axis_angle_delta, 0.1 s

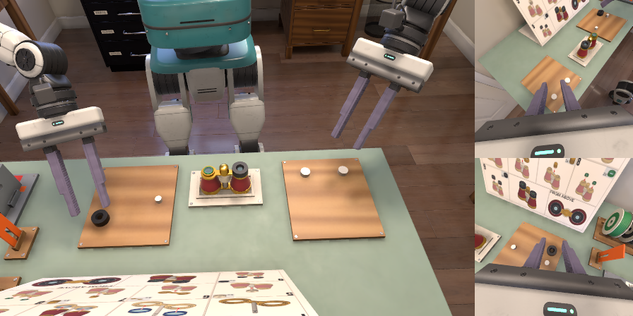R 549 -223 68, 64 14 -75, 21 -98 0, 43. L 496 265 117, 41 -46 -79, -74 -67 0, 34. Base. Camera 890 24 559, -64 5 -76, 11 99 -3

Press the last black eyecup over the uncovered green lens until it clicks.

right position: 0.0 0.0 -0.4; rotation: -0.73 0.21 0.65 0.1
left position: 0.0 0.0 0.0
